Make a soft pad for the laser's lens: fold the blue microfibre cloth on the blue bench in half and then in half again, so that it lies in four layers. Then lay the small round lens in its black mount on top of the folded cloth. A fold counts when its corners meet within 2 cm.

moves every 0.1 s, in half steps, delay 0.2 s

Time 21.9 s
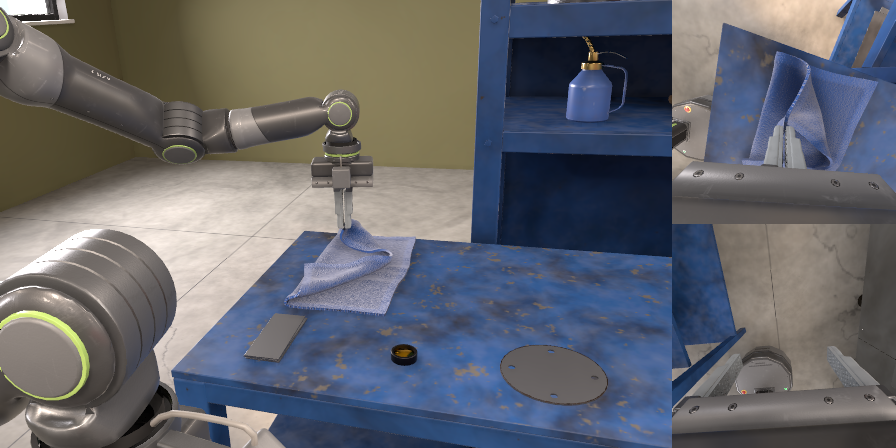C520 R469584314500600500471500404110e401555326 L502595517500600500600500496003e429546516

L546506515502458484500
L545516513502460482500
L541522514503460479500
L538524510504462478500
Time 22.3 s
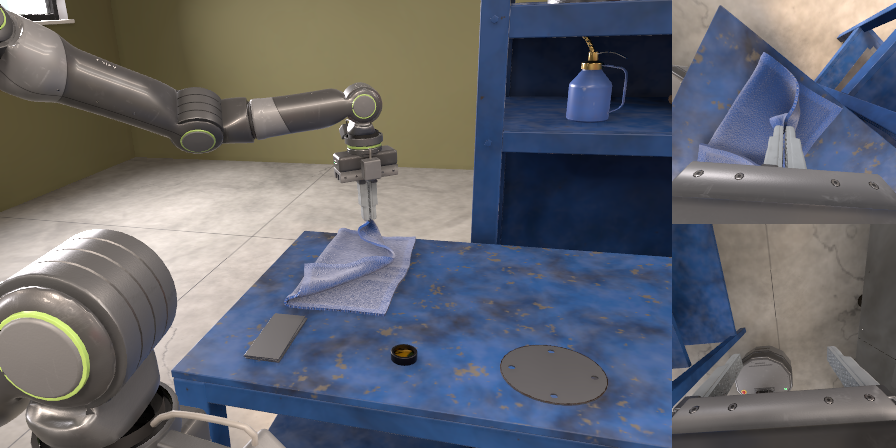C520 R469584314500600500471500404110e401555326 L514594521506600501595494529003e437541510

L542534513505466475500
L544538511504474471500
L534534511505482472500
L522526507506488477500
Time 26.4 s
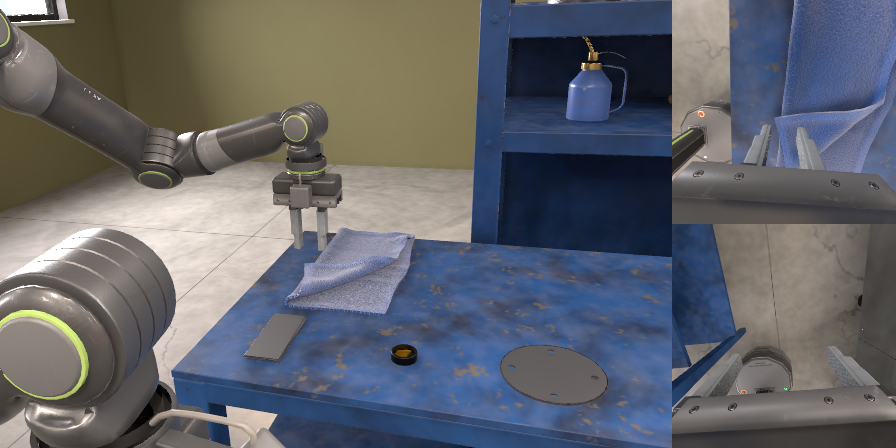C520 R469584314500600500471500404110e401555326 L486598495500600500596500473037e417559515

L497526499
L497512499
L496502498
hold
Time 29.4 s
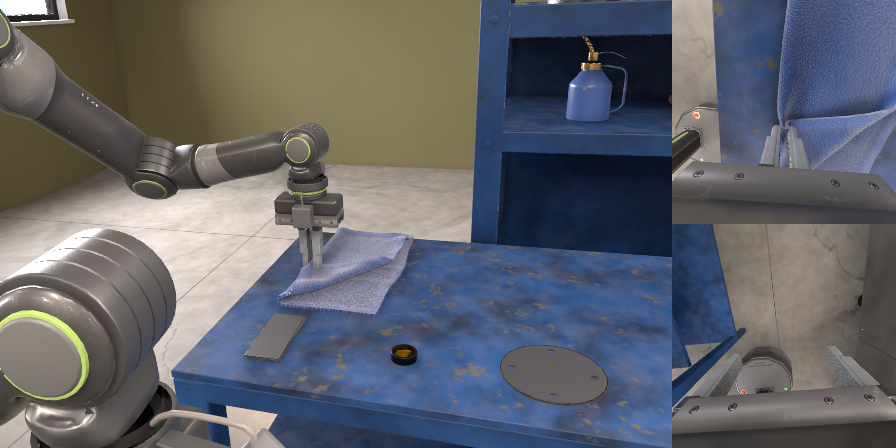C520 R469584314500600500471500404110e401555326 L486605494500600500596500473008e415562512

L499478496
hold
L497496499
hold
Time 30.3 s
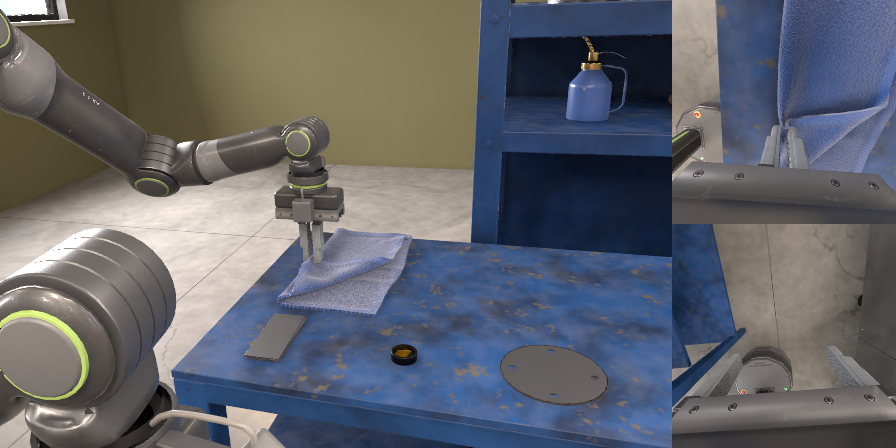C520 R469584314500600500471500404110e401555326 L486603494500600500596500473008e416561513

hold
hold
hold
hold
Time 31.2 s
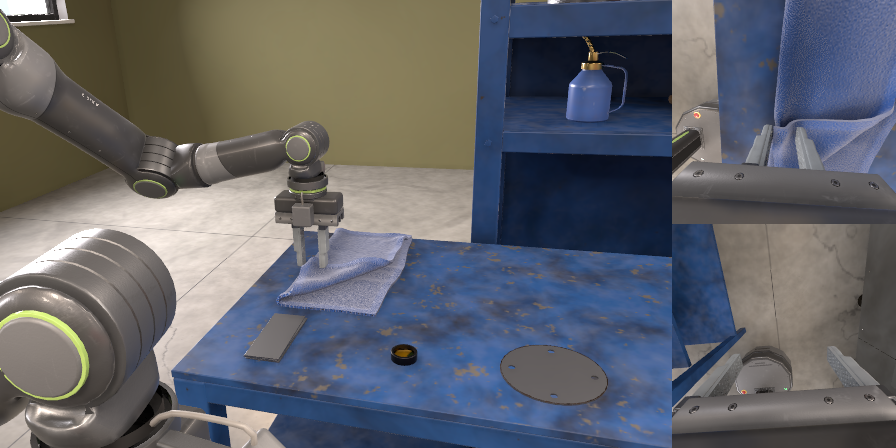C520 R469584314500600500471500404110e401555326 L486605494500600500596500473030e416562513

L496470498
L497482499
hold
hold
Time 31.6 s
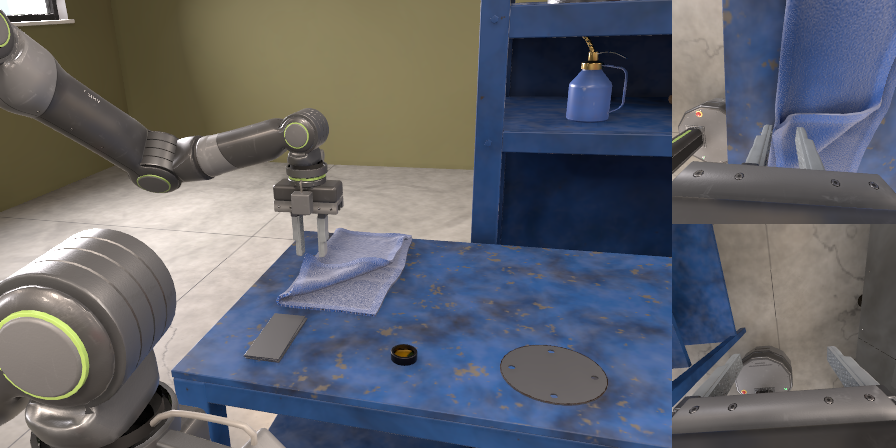C520 R469584314500600500471500404110e401555326 L486599494500600500596500473030e417560514

hold
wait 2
L489512502502500499500
L485528506
L486534505
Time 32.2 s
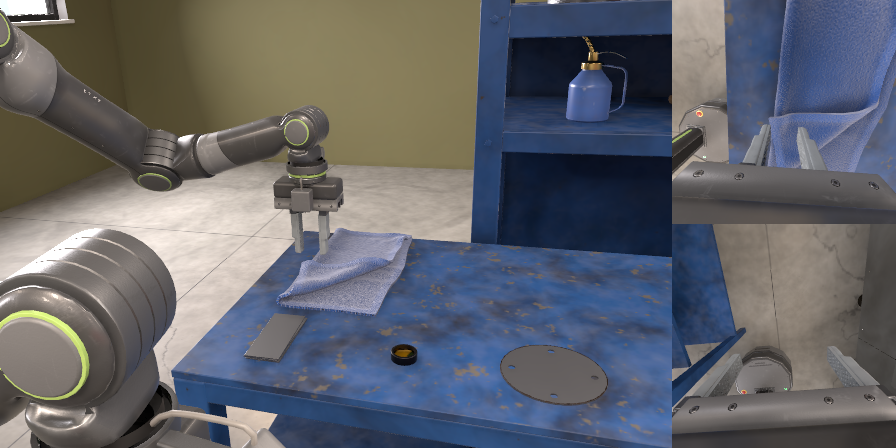C520 R469584314500600500471500404110e401555326 L486598494500600500596500473034e417559515

L493528500
L496516498
L497504499
L497498499500500500497
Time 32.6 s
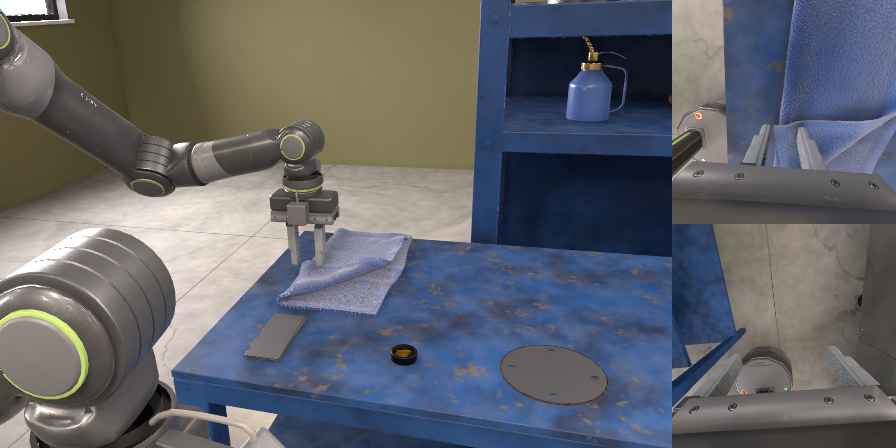C520 R469584314500600500471500404110e401555326 L484605495500600500596500473034e414562514

hold
hold
hold
hold
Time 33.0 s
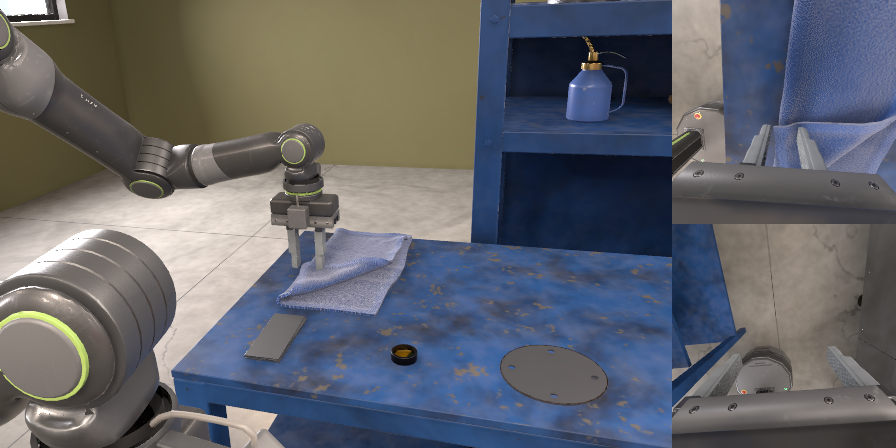C520 R469584314500600500471500404110e401555326 L484606495500600500596500473031e413562514

hold
L497498499500498500506
hold
hold
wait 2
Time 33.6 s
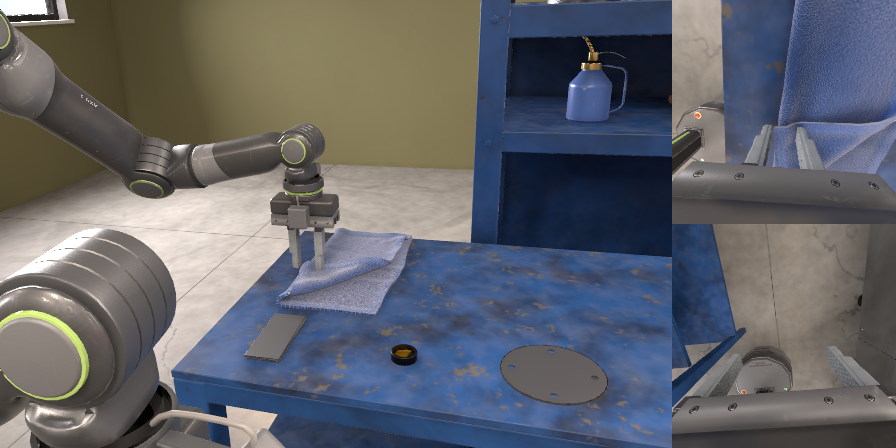C520 R469584314500600500471500404110e401555326 L484606495500600500597500474031e414562514

hold
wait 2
L496498498498500489500
L496500498497502481500
L497500499494500477500
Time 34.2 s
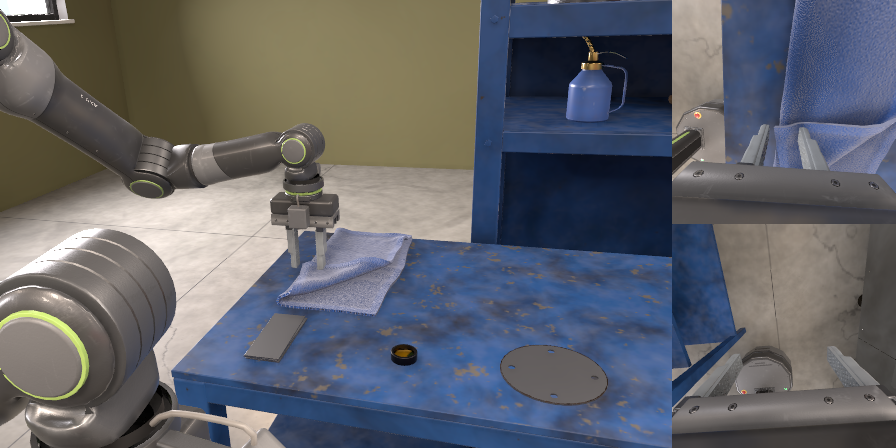C520 R469584314500600500471500404110e401555326 L484606495500600500597500474037e414562514

L497500499494500480500
L497500499497500488500
hold
hold
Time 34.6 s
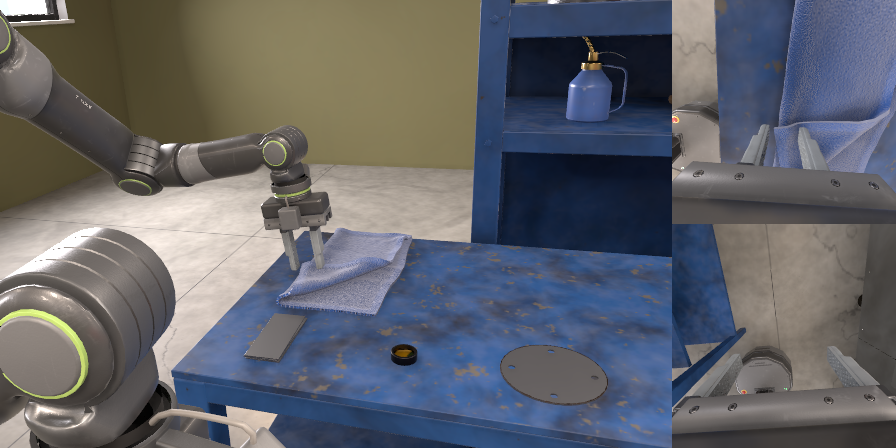C520 R469584314500600500471500404110e401555326 L484606495515599496595484474037e406562519

L499498498500500500490
hold
hold
hold
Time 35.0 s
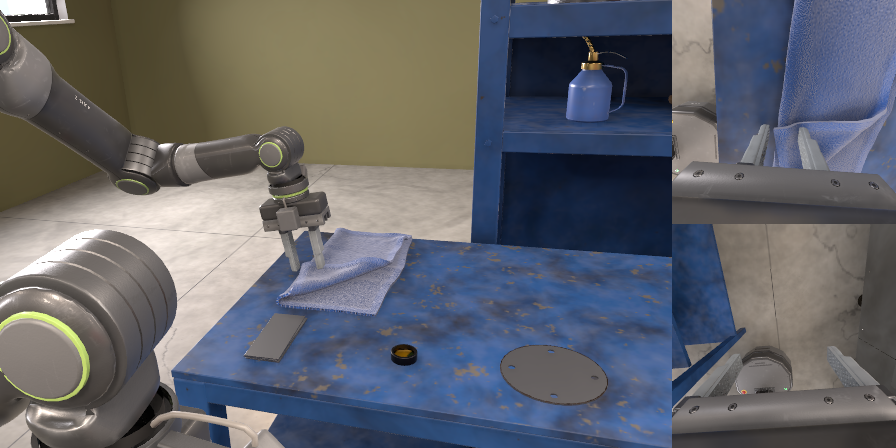C520 R469584314500600500471500404110e401555326 L484607495517598496595483474037e405562520

hold
hold
hold
L499494498501500509500
L501492497505500518500
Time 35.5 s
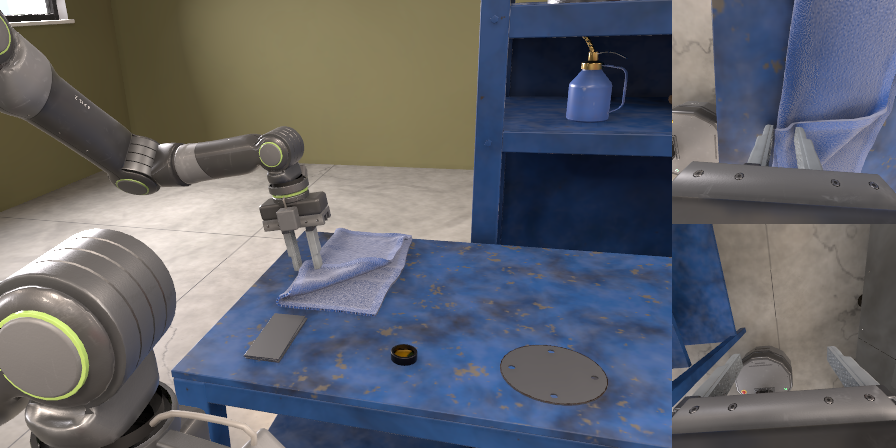C520 R469584314500600500471500404110e401555326 L484607495517598496595483474027e405562520

L502494496507500522500
L502494496506500520500
L499494498503500512500
hold
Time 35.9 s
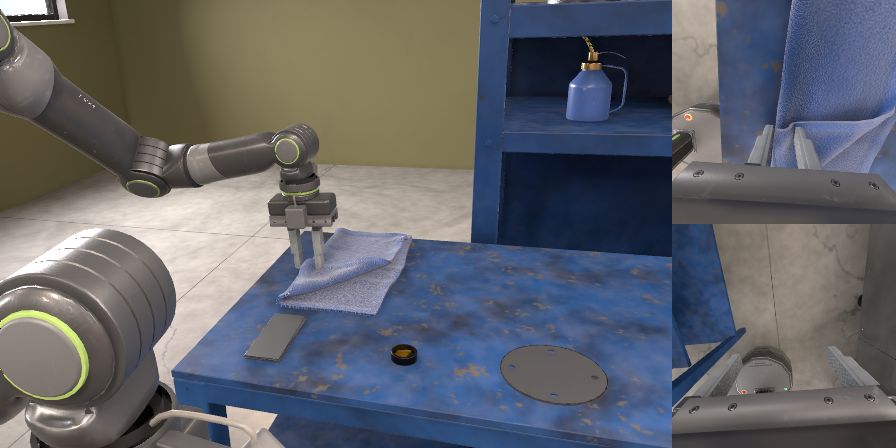C520 R469584314500600500471500404110e401555326 L485606495504600499596496474027e411562516

hold
hold
hold
L499498498500500500490
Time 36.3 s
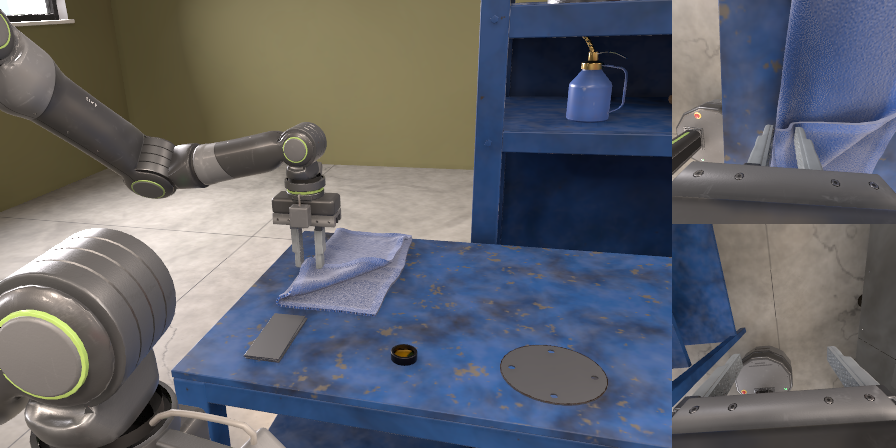C520 R469584314500600500471500404110e401555326 L485605495500600500596500474027e414562513

hold
hold
hold
hold
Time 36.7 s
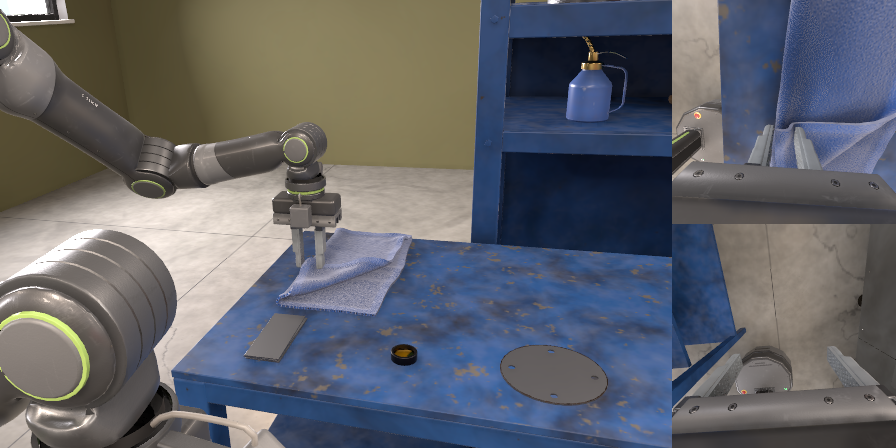C520 R469584314500600500471500404110e401555326 L485605495500600500596500474019e414562513

hold
L499496498500500500493
L499494498
L499494498502500499495
L499496498502500499495
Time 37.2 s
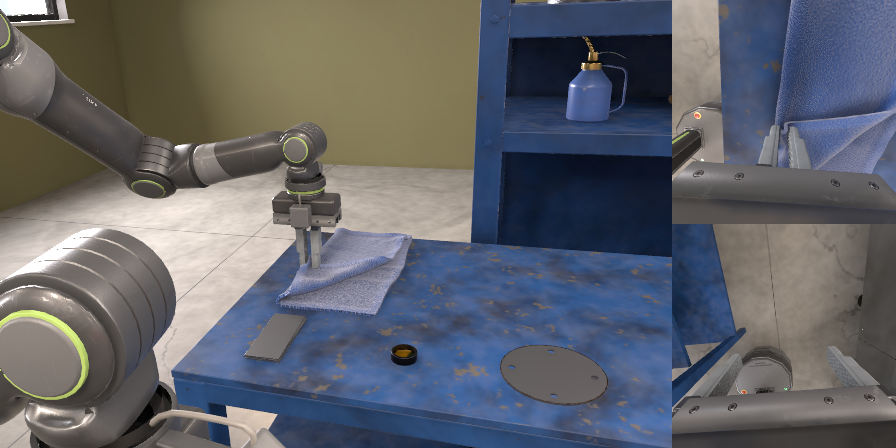C520 R469584314500600500471500404110e401555326 L485605495500600500596500474010e415562513

hold
hold
hold
L497496499500500500490
hold
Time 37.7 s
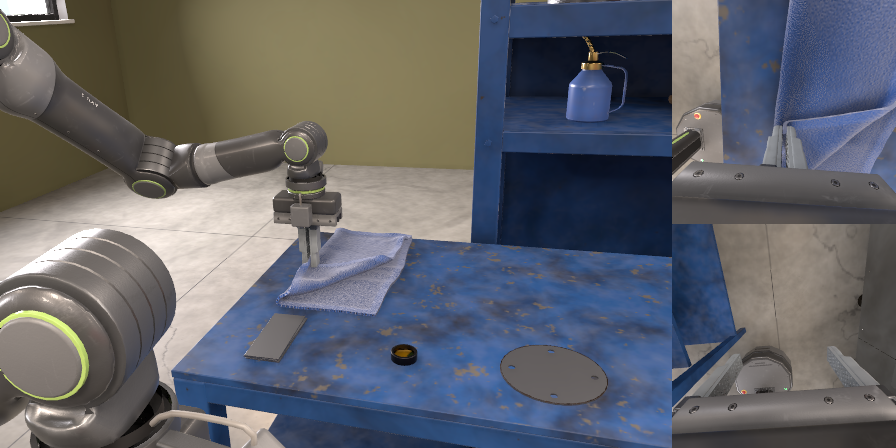C520 R469584314500600500471500404110e401555326 L485605495500600501596500474005e415562513

hold
hold
hold
L503480491500504500500
L512464482500510500500
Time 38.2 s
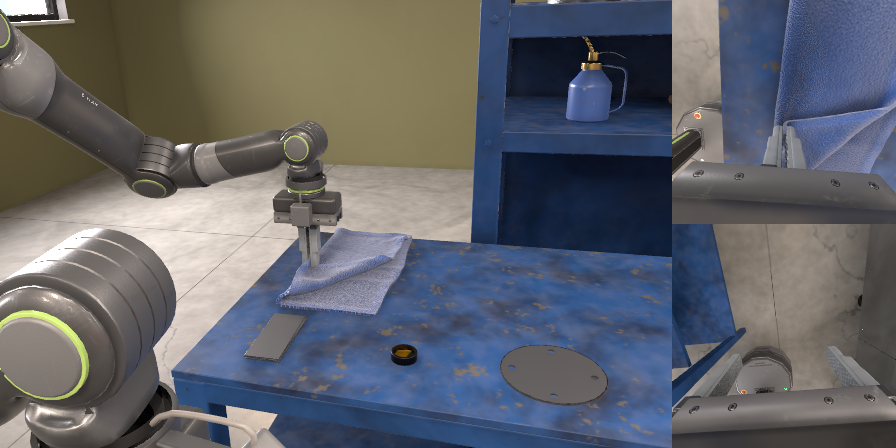C520 R469584314500600500471500404110e401555326 L485605495500600501596500474004e415562513

L518458473500518500500
L524460467501528497500
L529464464502536496500
L529470461502540496500
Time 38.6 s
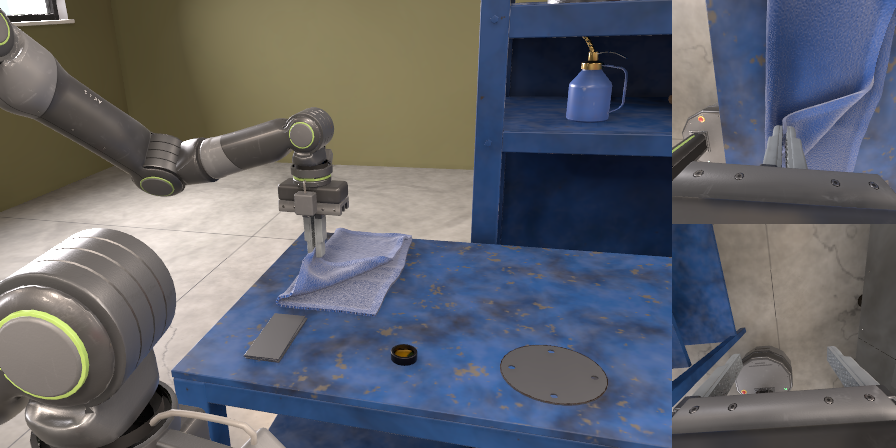C520 R469584314500600500471500404110e401555326 L489598491501600500593500464004e419560511

L531480460501542497500
L532492459502544499500
L532504459500544500500
L531514460501542502500
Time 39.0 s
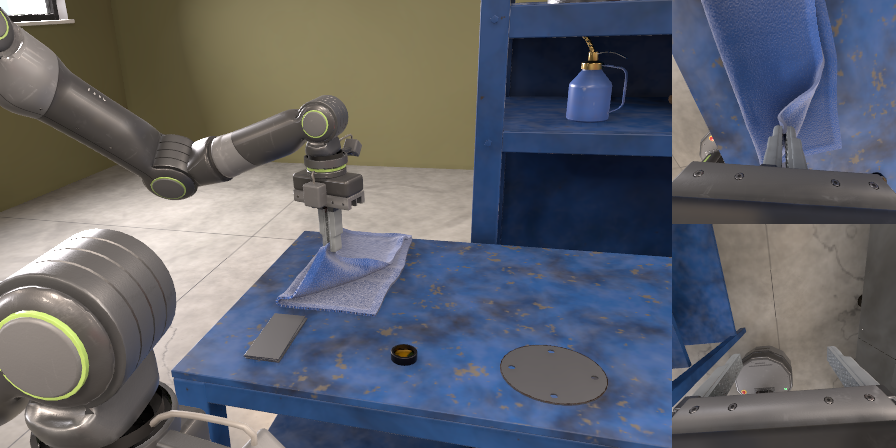C520 R469584314500600500471500404110e401555326 L496593482503600501578498437004e426560503

L528522462501542502500
L526526463499542503500
L529534464501536502500
L529538464500528500500
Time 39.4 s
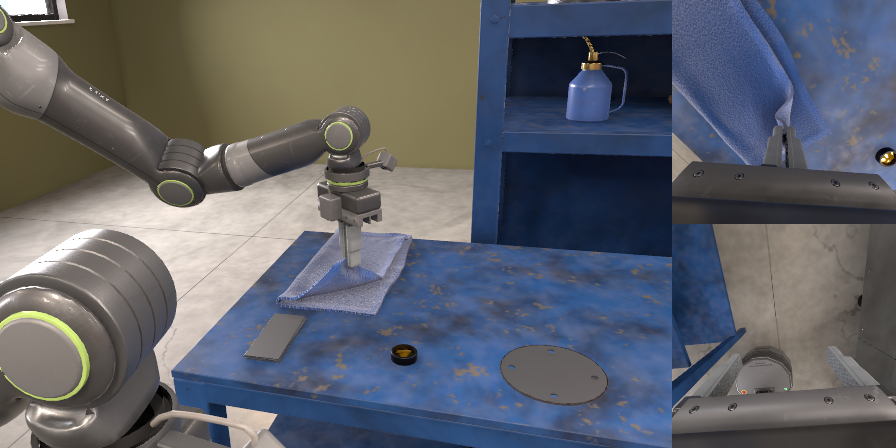C520 R469584314500600500471500404110e401555326 L504597474501600500553500415004e433559492

L522536468500520500500
L516526477502514499500
L507514488
L499502498499502498500
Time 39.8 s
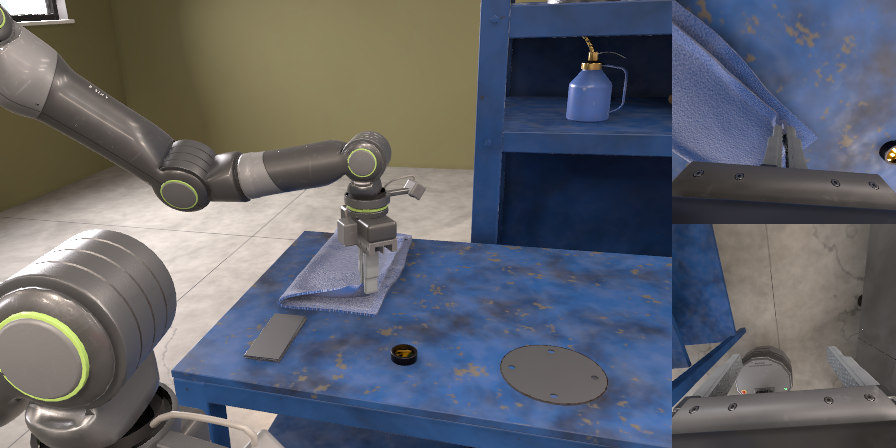C520 R469584314500600500471500404110e401555326 L510606466500600500536501407004e438558482

hold
hold
hold
L497498499500500500516
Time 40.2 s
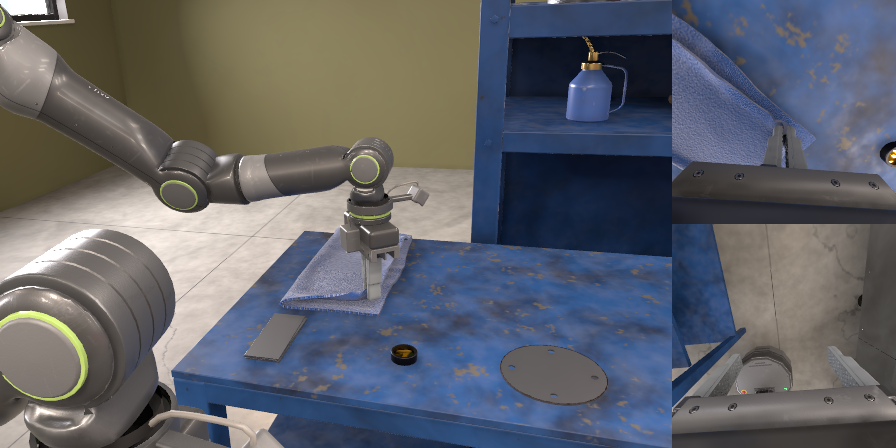C520 R469584314500600500471500404110e401555326 L511607466501600500534500406004e438557480

hold
hold
hold
hold
hold
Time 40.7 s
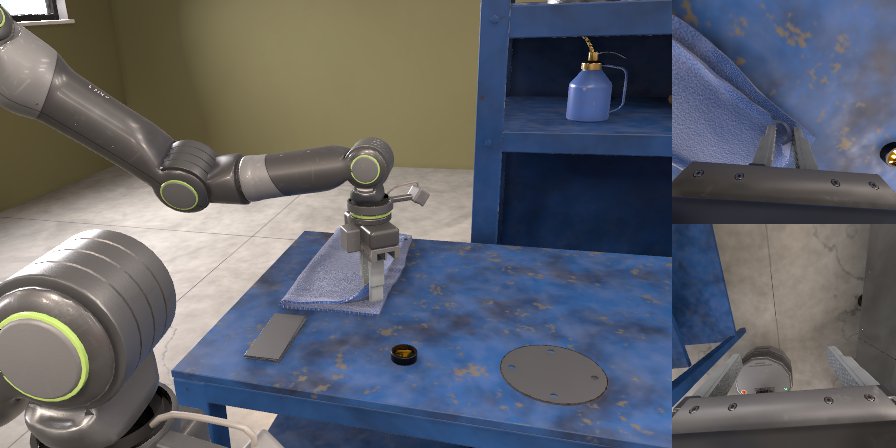C520 R469584314500600500471500404110e401555326 L511607466500600500534500406020e438557480

L497490492
L500476478
L497456473
L487438480502504499500
L477444491502516499505
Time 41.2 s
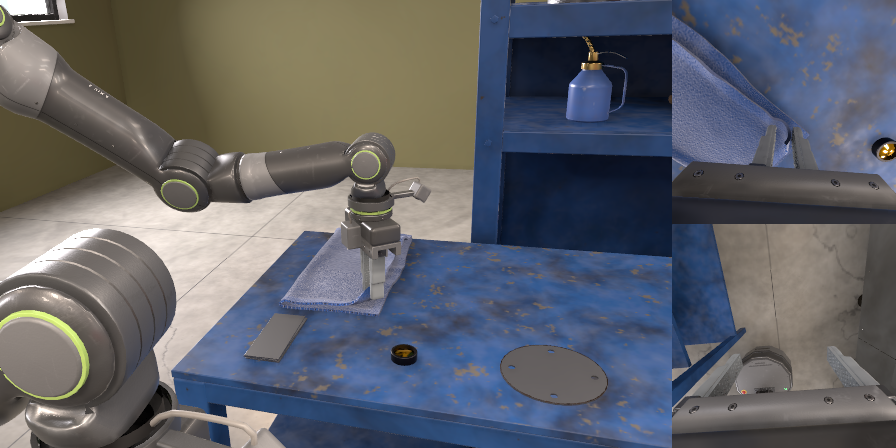C520 R469584314500600500471500404110e401555326 L511603463500600500534500406020e439557479

L469470504501534497500
L463490510501544494510
L457498515502548496500
L455500516502546496508
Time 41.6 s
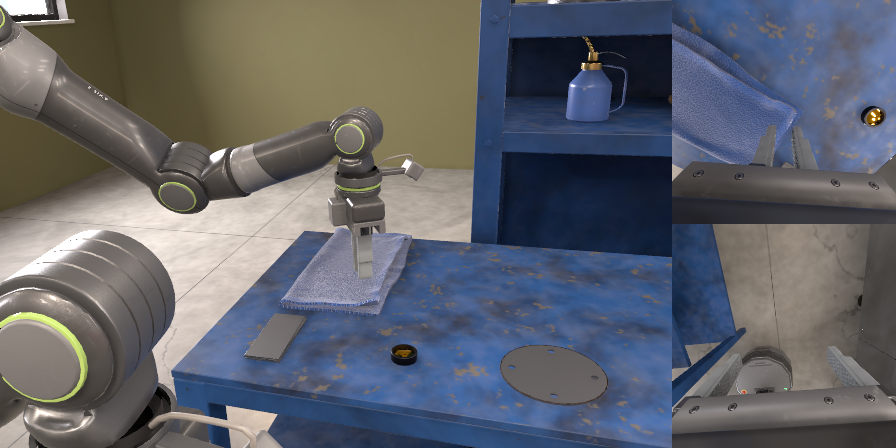C520 R469584314500600500471500404110e401555326 L506594462503600501516501401020e437558481

L457500515502544496500
L463498510501538497500
L472498509501528497500
L482500505502516499500
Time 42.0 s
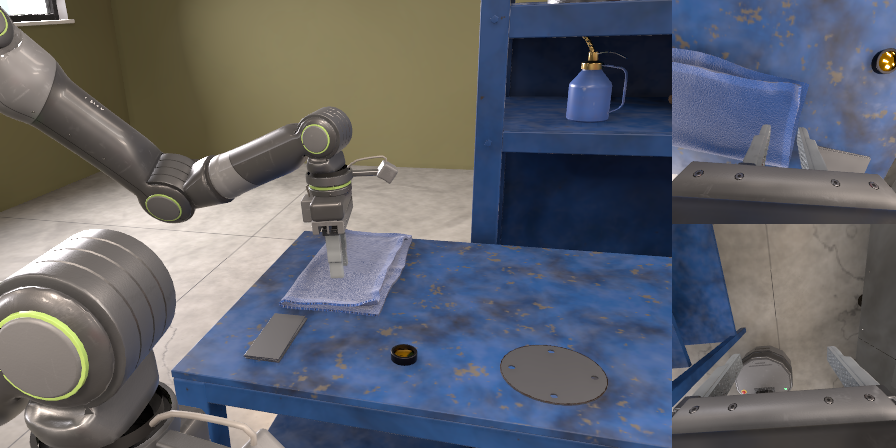C520 R469584314500600500471500404110e401555326 L497595465506600501482502402034e429564487

L491500501500506500500
hold
hold
hold
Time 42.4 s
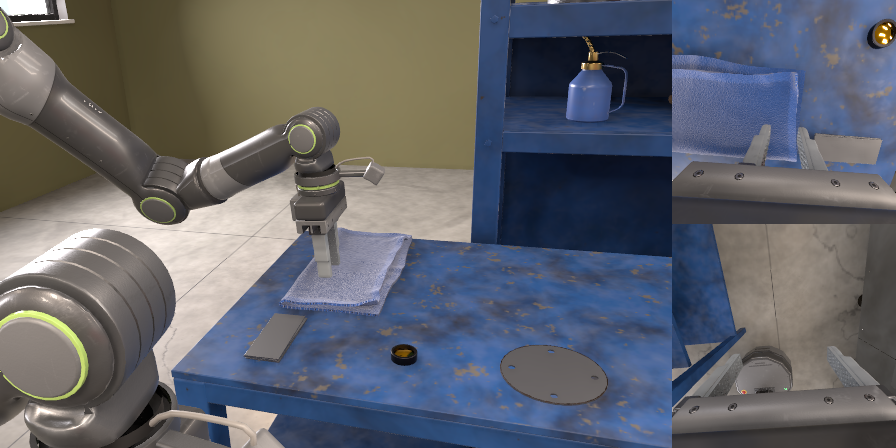C520 R469584314500600500471500404110e401555326 L494595466507600500471502404034e426566490

L516504492499500503500
L536512485501500504500
L547516480500500507500
L550518481500500507500
L541528482502500506500
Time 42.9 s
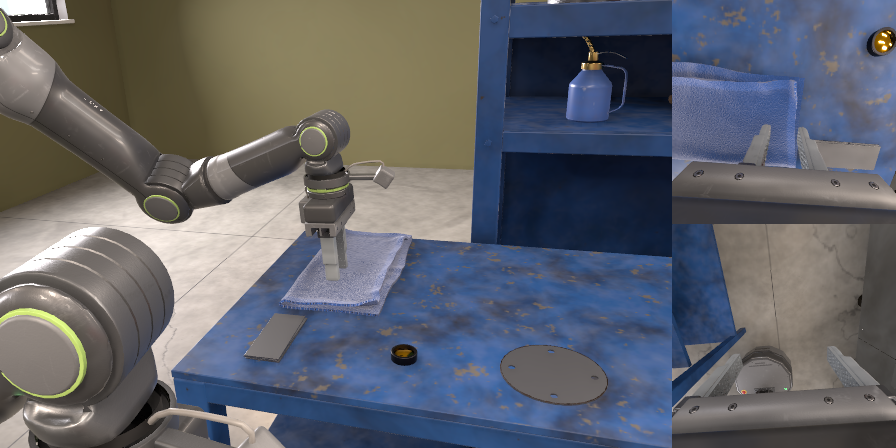C520 R469584314500600500471500404110e401555326 L499596465505600500471502404034e429564487

L528538481
L516534470500500500500
L506522459
L501506451
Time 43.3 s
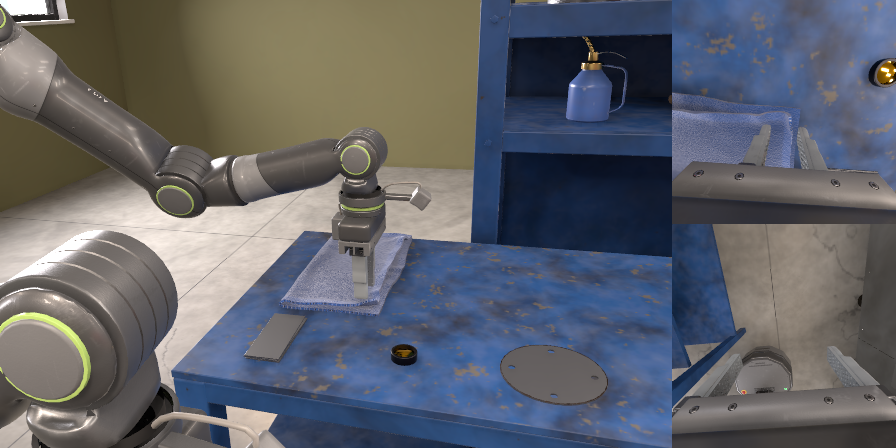C520 R469584314500600500471500404110e401555326 L508603460500600501471501404034e437559478

L499490455
L488472482
L475464512
L464472536
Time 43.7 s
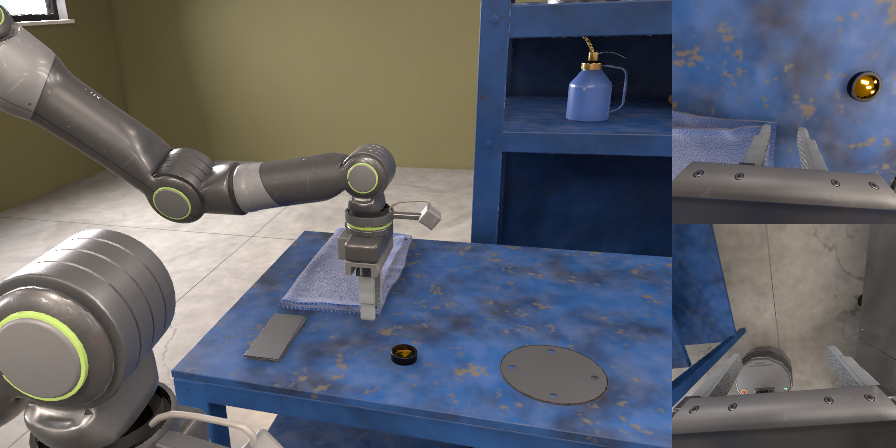C520 R469584314500600500471500404110e401555326 L510606451500600501471501404034e439558470

L459484547
L459490550
L460490548
L463492542
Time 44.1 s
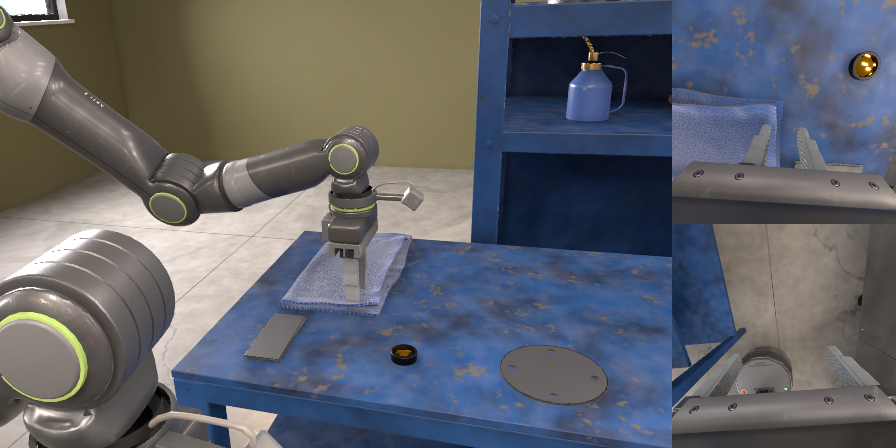C520 R469584314500600500471500404110e401555326 L503600457501600501471501404034e434562478

L469494533
L482496520
hold
hold
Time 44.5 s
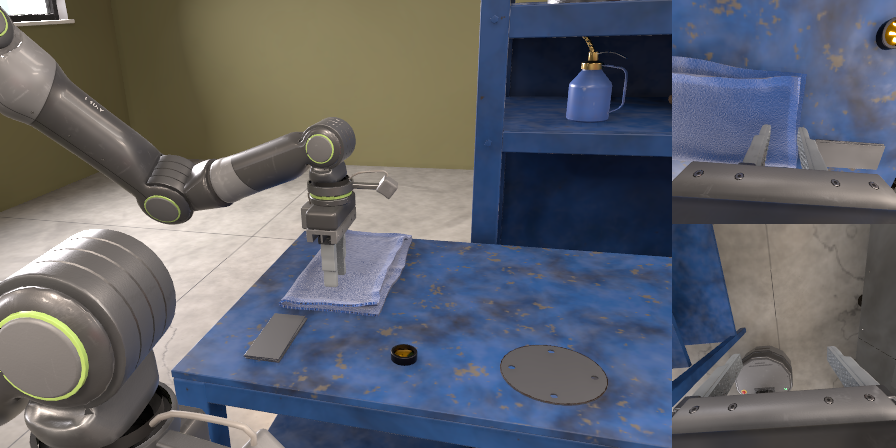C520 R469584314500600500471500404110e401555326 L496598466501600501471501404034e428565488

hold
hold
L497518499500498500500
L498540501498496501500
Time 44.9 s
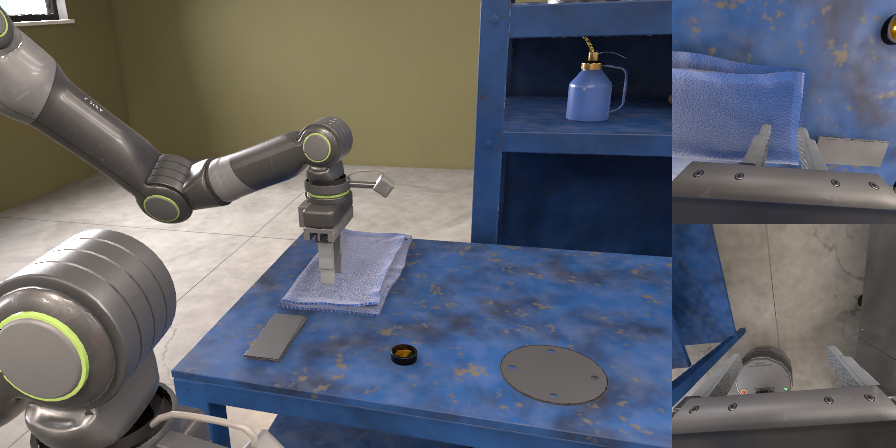C520 R469584314500600500470500404110e401555326 L495599467500600501471501404034e428565489

L498546501
L497538499
L497522499
L497506499
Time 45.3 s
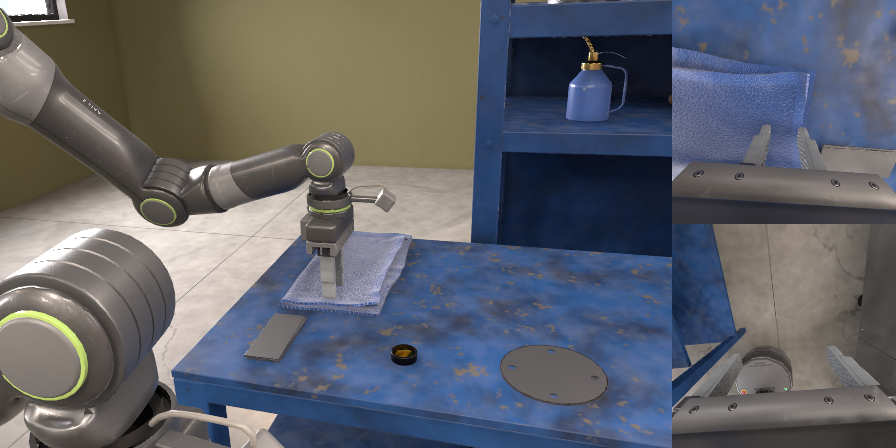C520 R469584314500600500471500404110e401555326 L495606467500600500473500404034e427567488

hold
L497502499500500500490
L497502499500500500490
L497502499500500500490
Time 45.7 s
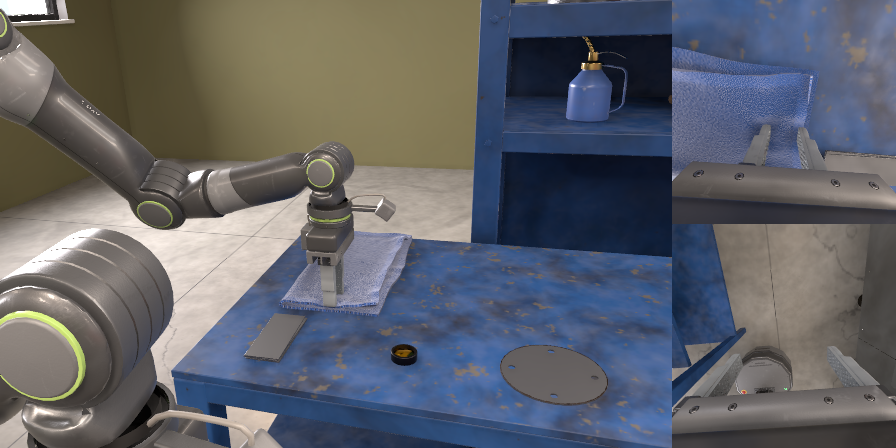C520 R469584314500600500471500404110e401555326 L495608467500600500473500404034e426567487

hold
L497502499500500500497
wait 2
L497502499500500500508
hold
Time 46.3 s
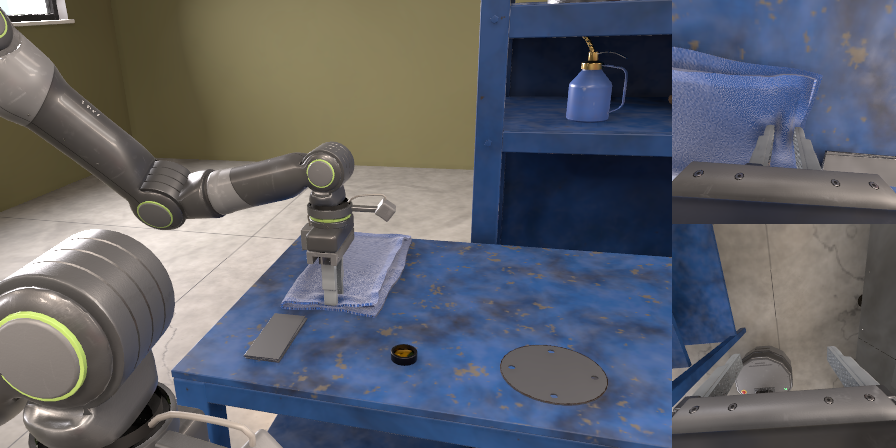C520 R469584314500600500471500404110e401555326 L495608467500600500473500404025e426567487

hold
L496502501500500500490
hold
hold
hold
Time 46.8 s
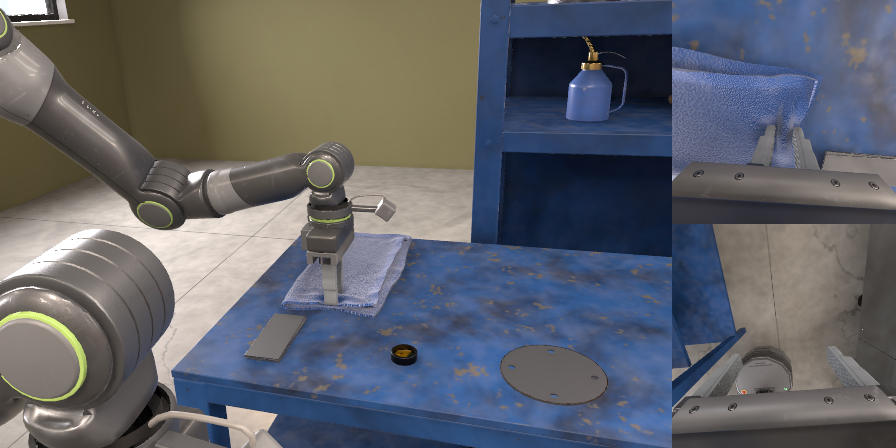C520 R469584314500600500471500404110e401555326 L495608467500600500473500404023e426567487

L497502499500500500494
L497502499500500500494
L497502499500500500495
L497502499498500501495
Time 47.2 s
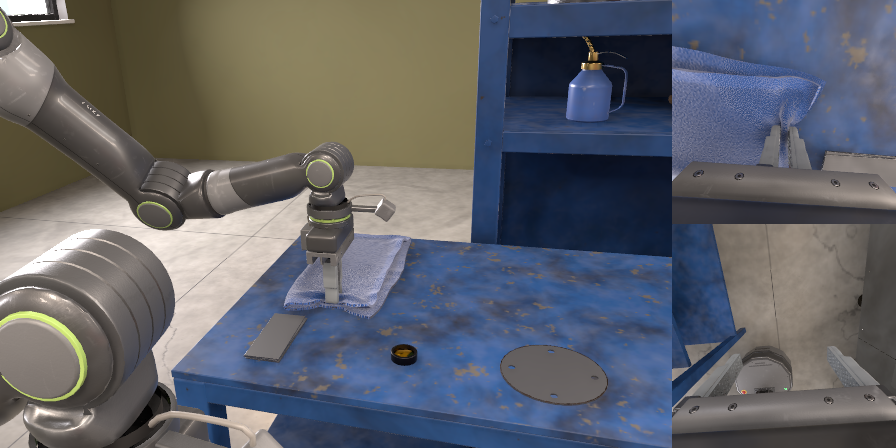C520 R469584314500600500471500404110e401555326 L495608467500600500473500404010e426567487

hold
L497502502500500500500
hold
L497498502
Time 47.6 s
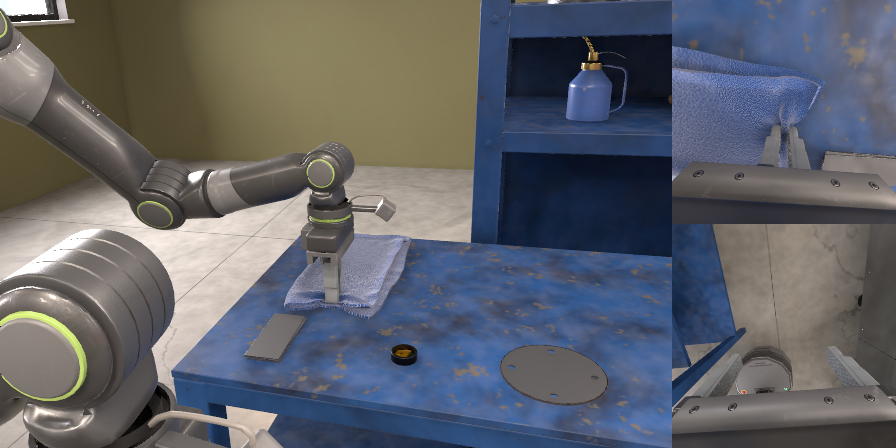C520 R469584314500600500471500404110e401555326 L495608467500600500473500404009e426567487

L500482507
L503462515
L508438526
L511424538501500497500
L516422552502500492500
